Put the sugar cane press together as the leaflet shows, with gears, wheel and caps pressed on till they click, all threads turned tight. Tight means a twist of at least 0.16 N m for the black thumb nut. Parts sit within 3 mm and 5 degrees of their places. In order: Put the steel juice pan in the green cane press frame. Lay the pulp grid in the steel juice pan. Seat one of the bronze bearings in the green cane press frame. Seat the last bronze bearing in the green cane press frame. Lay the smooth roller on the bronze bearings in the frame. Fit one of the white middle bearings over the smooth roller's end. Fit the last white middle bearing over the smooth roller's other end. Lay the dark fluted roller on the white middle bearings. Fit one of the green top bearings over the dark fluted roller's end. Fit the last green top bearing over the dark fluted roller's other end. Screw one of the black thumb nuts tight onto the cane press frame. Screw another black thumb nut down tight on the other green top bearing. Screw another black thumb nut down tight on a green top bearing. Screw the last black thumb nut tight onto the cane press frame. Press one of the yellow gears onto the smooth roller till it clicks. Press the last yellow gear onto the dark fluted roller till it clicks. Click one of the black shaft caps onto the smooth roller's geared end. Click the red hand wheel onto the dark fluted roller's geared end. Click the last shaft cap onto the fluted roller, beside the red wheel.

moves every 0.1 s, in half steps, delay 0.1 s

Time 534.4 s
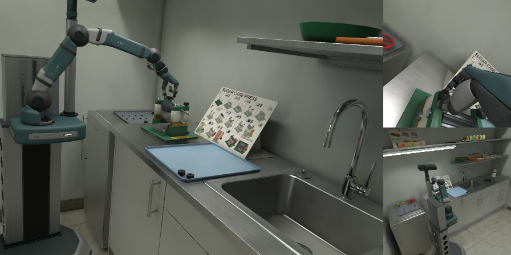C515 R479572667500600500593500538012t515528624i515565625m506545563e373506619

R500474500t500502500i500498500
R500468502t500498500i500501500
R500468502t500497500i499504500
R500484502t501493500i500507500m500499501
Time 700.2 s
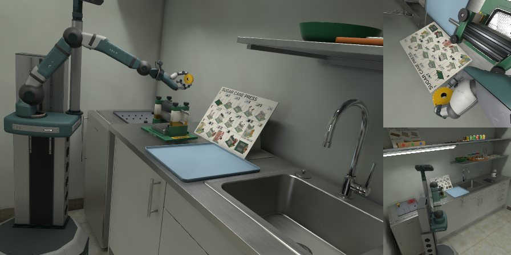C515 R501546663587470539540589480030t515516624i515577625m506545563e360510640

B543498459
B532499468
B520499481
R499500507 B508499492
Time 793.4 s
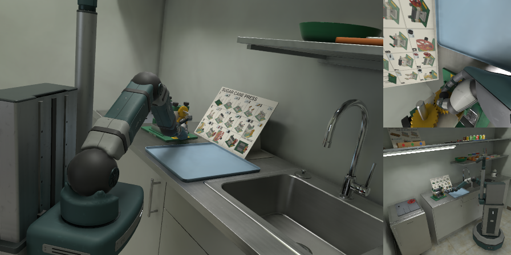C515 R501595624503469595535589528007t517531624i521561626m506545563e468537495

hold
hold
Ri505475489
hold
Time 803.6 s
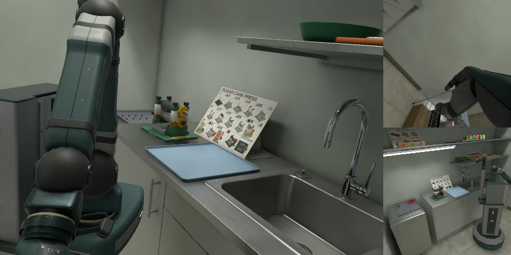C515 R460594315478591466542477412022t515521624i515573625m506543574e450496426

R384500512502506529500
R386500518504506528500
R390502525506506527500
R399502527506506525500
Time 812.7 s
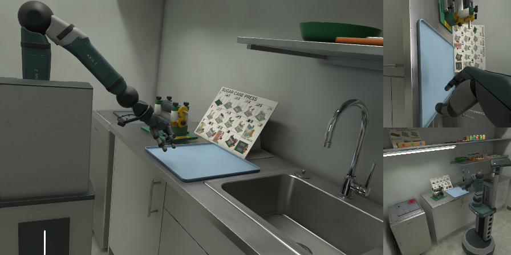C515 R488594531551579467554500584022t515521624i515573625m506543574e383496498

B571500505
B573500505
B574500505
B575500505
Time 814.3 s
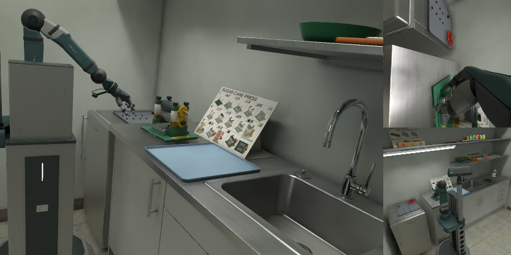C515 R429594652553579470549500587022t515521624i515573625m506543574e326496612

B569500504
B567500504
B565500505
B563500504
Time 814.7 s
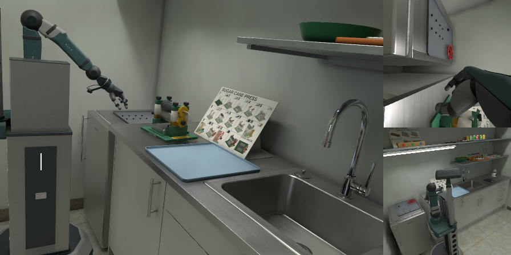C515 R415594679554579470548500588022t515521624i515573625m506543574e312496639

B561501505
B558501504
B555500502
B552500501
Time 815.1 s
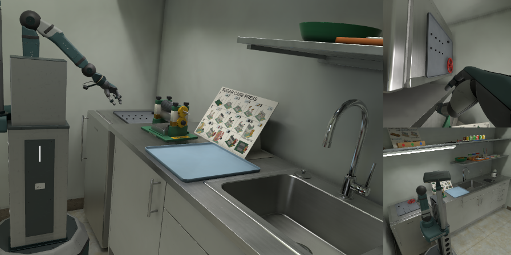C515 R401594703554579471547500588022t515521624i515573625m506543574e299496662

B549500503
B546500503
B543500503
B539500503
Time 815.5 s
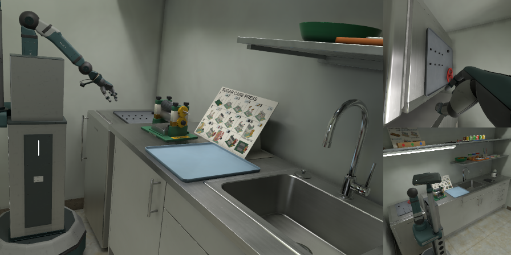C515 R391594722554579471546500589022t515521624i515573625m506543574e289496680

B535500503
B532500502
B528500502
B524500502
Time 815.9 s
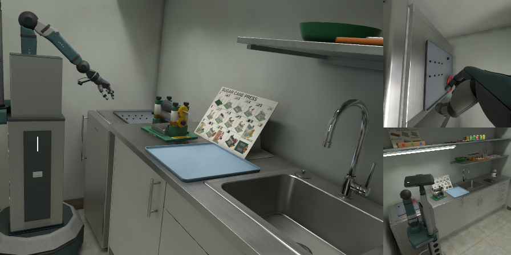C515 R383594735554579472546500589022t515521624i515573625m506543574e281496694

B520500502
B516500501
B512500501
B508500501
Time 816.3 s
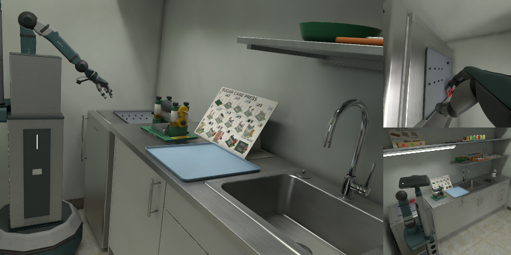C515 R379594743555579472545500589022t515521624i515573625m506543574e277496701

hold
hold
hold
hold
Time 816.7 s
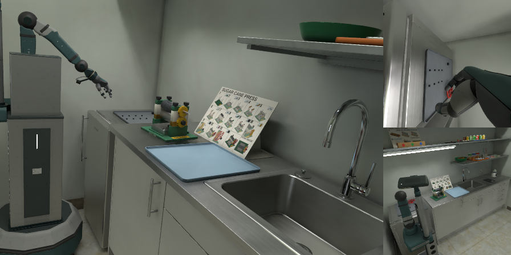C515 R378594744555579472545500589022t515521624i515573625m506543574e275496703

hold
E494500
E481499
E461497
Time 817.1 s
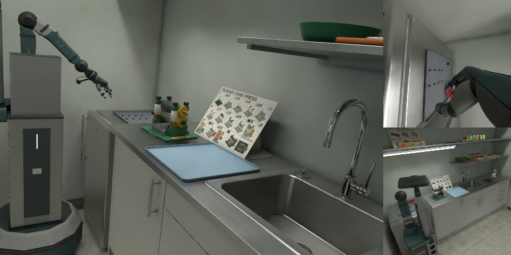C515 R378594744555579472545500589022t515521624i515573625m506543574e276496703

E439496
E416494
E394493
E374491
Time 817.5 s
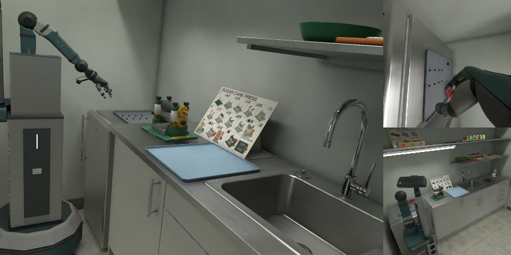C515 R378594744555579472545500589022t515521624i515573625m506543574e276496703

E357490
E342489
E330488
E321488
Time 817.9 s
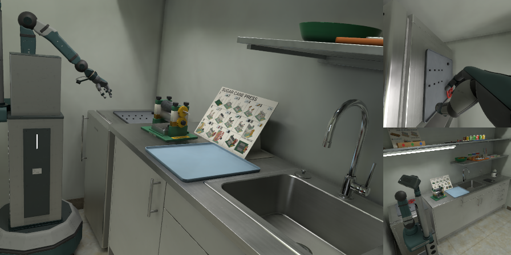C515 R378594744555579472545500589022t515521624i515573625m506543574e276496703

E316487
E313487
E314487
E318488
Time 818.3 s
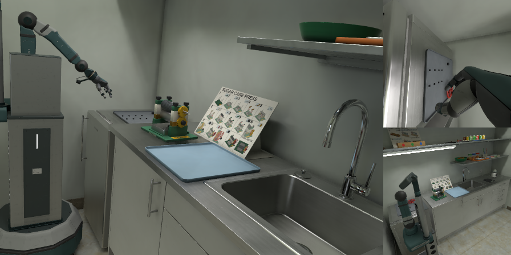C515 R378594744555579472545500589022t515521624i515573625m506543574e276496703

E326488
E336489
E350490
E367491
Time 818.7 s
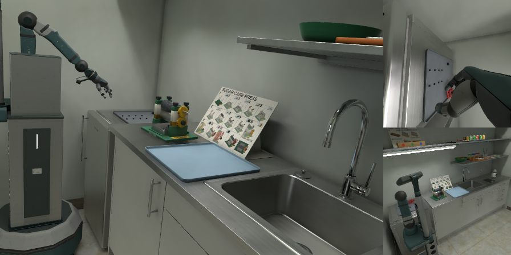C515 R378594744555579472545500589022t515521624i515573625m506543574e276496703

E386492
E407493
E430495
E454497
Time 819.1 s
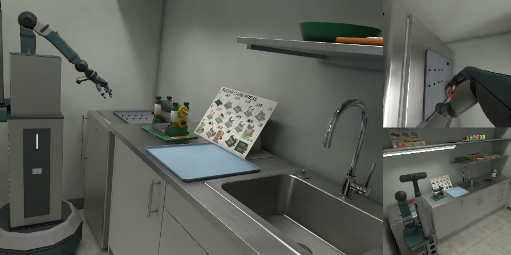C515 R378594744555579472545500589022t515521624i515573625m506543574e276496703

hold
hold
hold
hold
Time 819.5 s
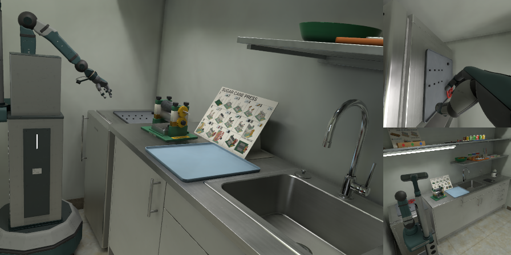C515 R378594744555579472545500589022t515521624i515573625m506543574e276496703

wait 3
R524506510t500495500i500504500
R551514520
R575520529t500496500
R587522534500500498500
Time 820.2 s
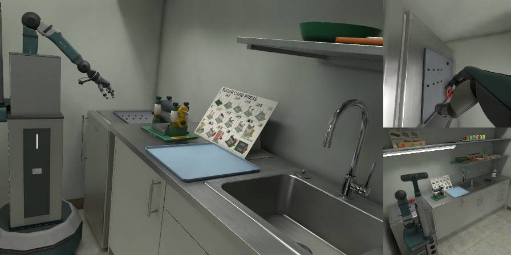C515 R384596746555579472545500589026t515518624i515576625m506543574e282496706

R590524537
R590524537498498498500
R592524537
R592524537501500496500
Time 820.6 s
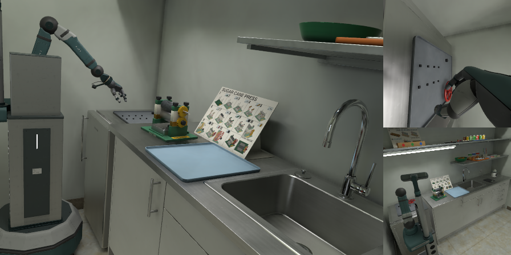C515 R403601753555579471545501589028t515517624i515577625m506543574e302499715

R592524539501500496500
R592524539
R590524539
R592524539
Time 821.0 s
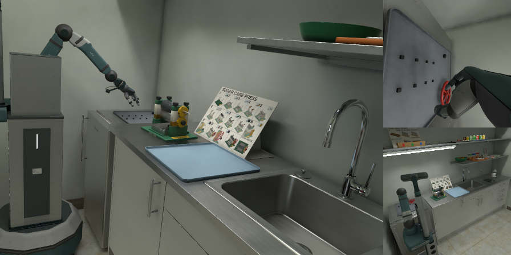C515 R422606761556578471545501589028t515517624i515577625m506543574e320507722

R592524539499498496500
R590522539
R588522538
R584520537
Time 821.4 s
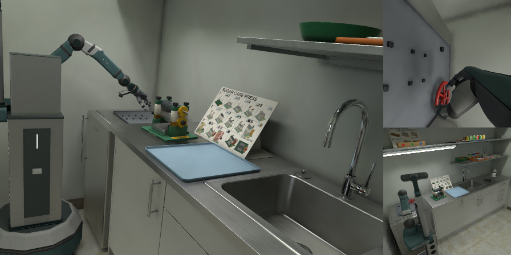C515 R442611769557577471545501589028t515517624i515577625m506543574e335519728

R573518533
R559514528501498496500
R545510520
R531506515
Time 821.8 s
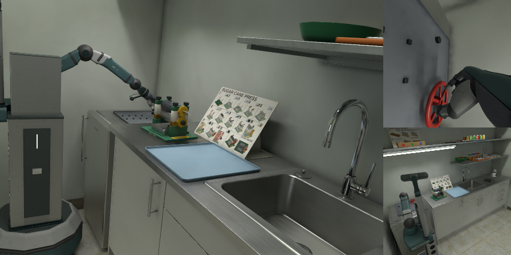C515 R458616775557577471545501589028t515517624i515577625m506543574e345533733

R517504508
hold
R500498502
hold
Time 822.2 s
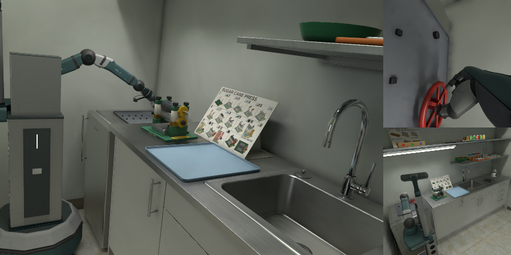C515 R463617777558576471544500590028t515517624i515577625m506543574e348537734

R500500500500500500500
R500500500
hold
hold
R507512495
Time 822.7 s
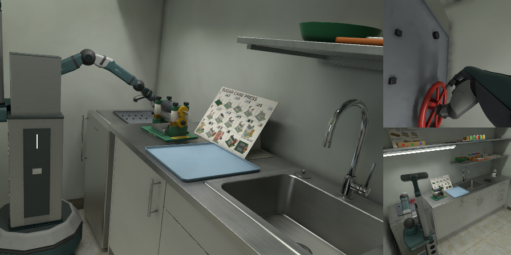C515 R463617777558576471544500590028t515517624i515577625m506543574e348537734

R517524489500502500500
R521530488500504500500
R521528488
R521528488500502500500
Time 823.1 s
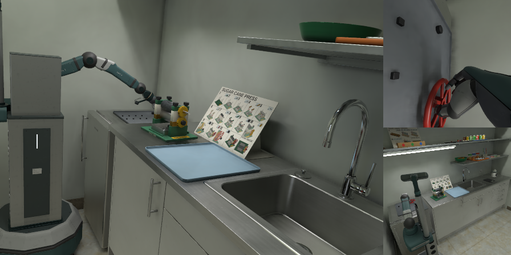C515 R466622776557576470546500589028t515517624i515577625m506543574e350541734

R521528488500502500500
R519526490500502500500
R514520491
R507510495
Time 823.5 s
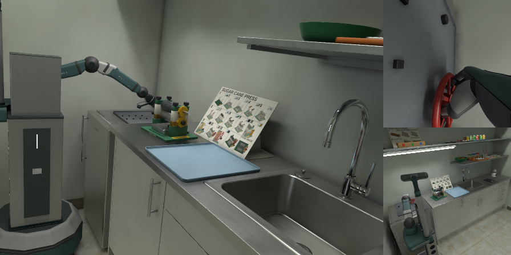C515 R470627773557576469547500588028t515517624i515577625m506543574e354547734

hold
R500502500
R500502500500500500500i500501500
hold
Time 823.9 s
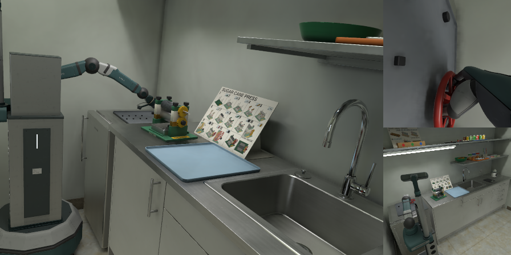C515 R471628773557576469548500588028t515517624i515577625m506543574e355549734

R500500498
hold
hold
Rt500505500i500496500
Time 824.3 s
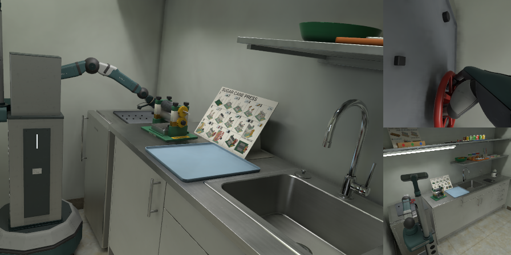C515 R471628773557576469548500588028t515517624i515577625m506543574e355549734

Ri500495500
hold
Rt500504500i500495500
Ri500495500
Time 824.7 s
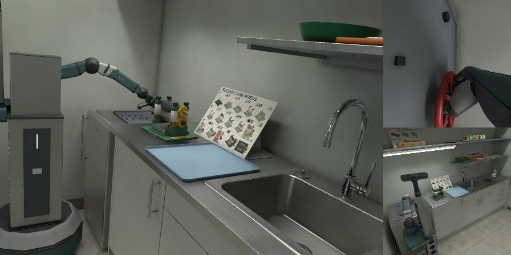C515 R471628773557576469548500588022t515521624i515573625m506543574e355549734

Rt500503500i500495500
Rt500504500i500495500
Rt500504500i500495500
Rt500504500i500498500
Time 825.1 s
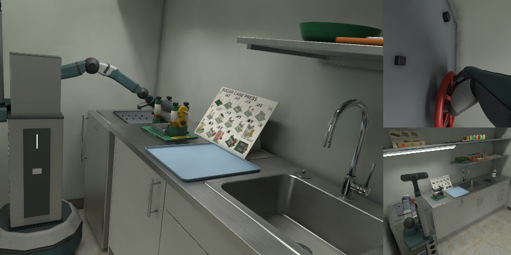C515 R471628773557576469548500588015t515525624i515568625m506543574e355549734

Rt500504500i500501500
Rt500499500i500498500
Rt501508498i502488497m500500499
Rt501516495i503480494m500500497
Rt501514496i502484495
Rt501514496i502485496m500500497
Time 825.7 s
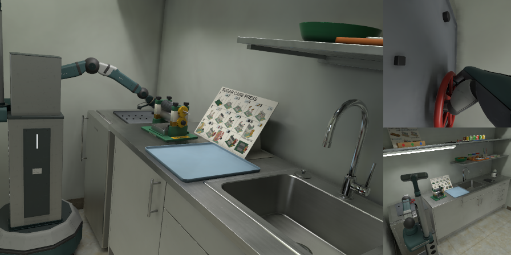C515 R471628773557576469548500588011t516528624i516565625m506543572e355549734

Rm500500497
R500496500t501510497i502489497m500500497
R500482500i501489497m500500497
R500464502502500498500m500500497
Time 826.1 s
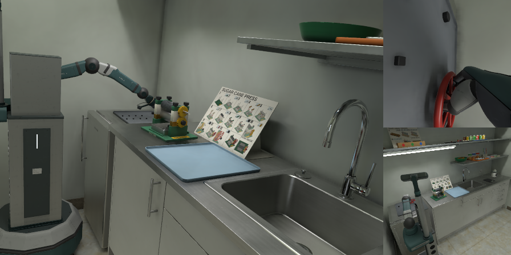C515 R471628773557576469548501588011t516528624i516565625m506543569e355549734

R493440515509502498500t500514496i501487496m500500497
R483428531515506497500t500517495i502485495m500500497
R474424550524508495500t500519494i503482494m500500497
R468432560530508494500t500522493i503480493m500501498
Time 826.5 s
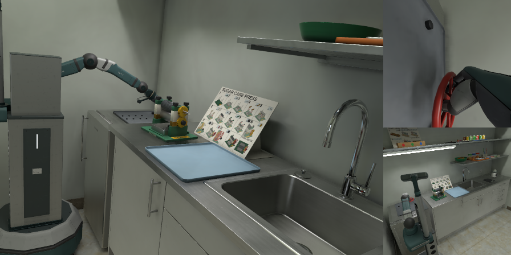C515 R469616778557578474550493586011t517528624i515564625m506543565e352543734

R465436564532508495500t501524492i504478492m500501498
R463438563534508495500t501526491i504478491m500501499
R461436563536506496500
R462438561533506497500
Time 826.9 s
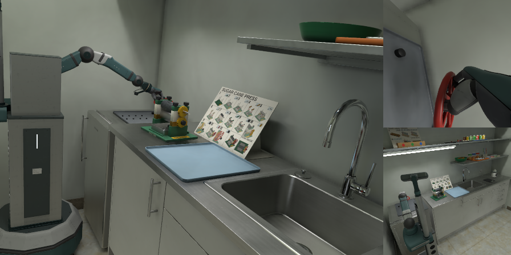C515 R461603792559580490554470579010t516528624i519563625m506545563e345534736

R460440561533504499500
R458440558535504500500
R456440558535502500500
R457440556535502500500t504526490i500480492
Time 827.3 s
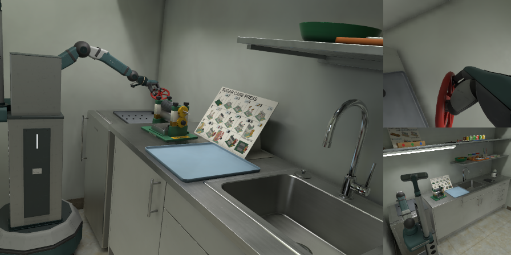C515 R453590805559580509556451567010t515528624i519562624m506545563e338527738

R457442554534500502500
R455444553534500502500
R454444551534498504500
R454444551534498504500
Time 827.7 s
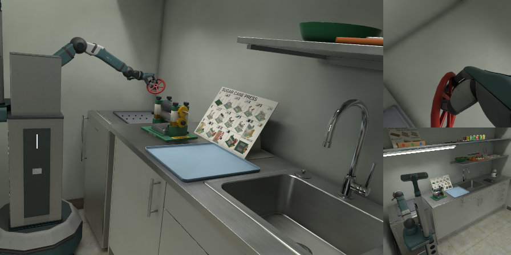C515 R444578818558576529557436552010t517528624i517562624m506545563e332522739

R454444549534496504500
R454446549534496504500
R453446547534494506500
R453446547534494506500
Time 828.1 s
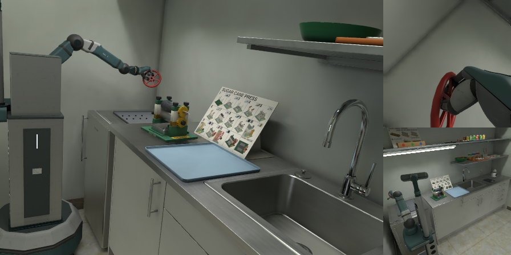C515 R434566829555568549558427536010t517528624i516562624m506545563e327518740

R451446544533492508500
R451448542533492508500
R452448540533492508500
R454454539529490507500
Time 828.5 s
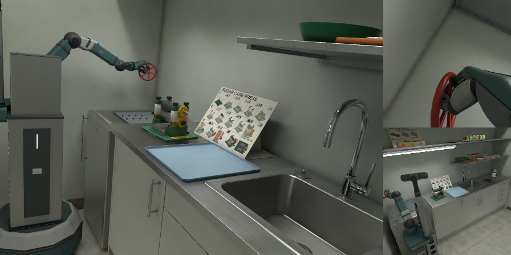C515 R424555839548556567561423520010t517528624i516562624m506545563e322516741

R460458534525492506500
R465464527521492505500
R473472519518494504500
R480480514511496505500
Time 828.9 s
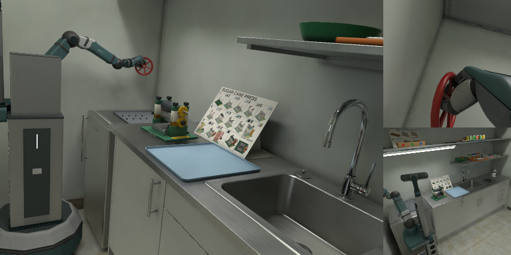C515 R416546846542545579563423510010t517528624i516562624m506545563e319514742

R490488508506498501500
hold
R498500500500500500500
hold
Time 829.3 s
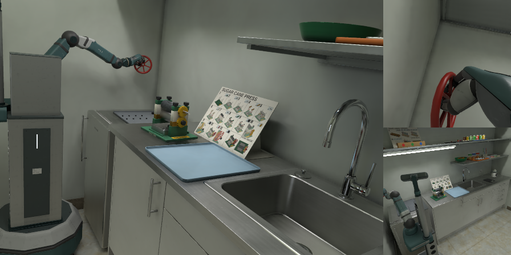C515 R414544847540542582564424508010t517528624i516562624m506545563e318514742

hold
hold
hold
B497500500
B491500500
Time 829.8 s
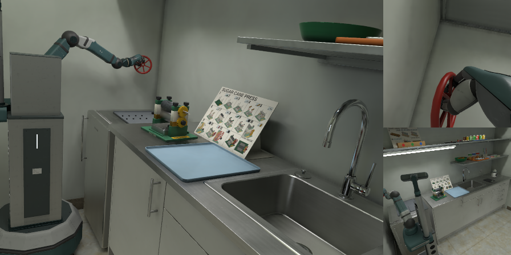C515 R414545848540542582564424508010t517528624i516562624m506545563e318514742

Ri503481493 B484500500
R501496496 B477500500
B471500500
B465500500
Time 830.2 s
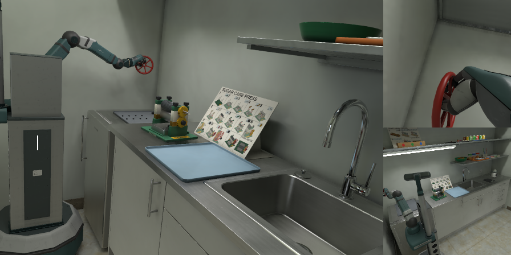C515 R418545841540542582564424508010t517528624i518562624m506545563e321514737

B459500500
B453500499
B448500499
B443500500
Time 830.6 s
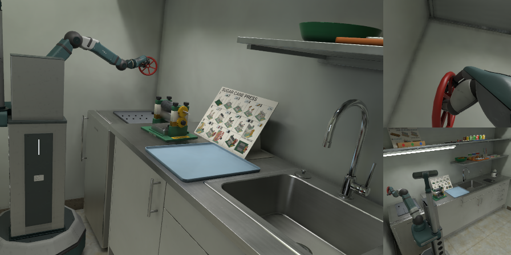C515 R427545825540542582564424508010t517529624i518562625m506545563e330514722

B439500500
B436500500
Rt504526490i501481493 B432500499
B430500500
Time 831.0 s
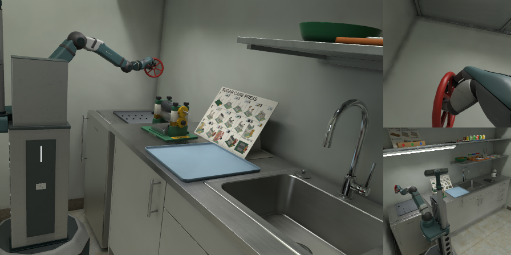C515 R440545802540542582564424508010t517529624i518562625m506545563e343514700

B428500500
B427500500
B426500499
B425500499
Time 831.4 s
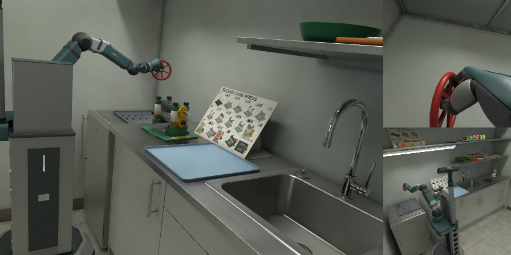C515 R456545775540542581564424508010t517528624i516562624m506545563e358514673

B426500500
B428500500
B430500500
B431500499
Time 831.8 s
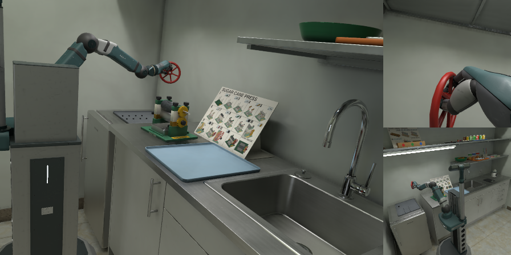C515 R472545747540542581564424508010t518528624i516562624m506545563e374514646

B434500499
B438500500
B443500500
B447500500
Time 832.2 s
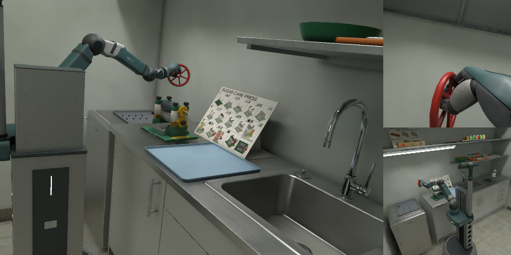C515 R486544723540542581564424507010t518528624i516562624m506545563e388514621

B451500500
B457500500
B463500500
B469500500
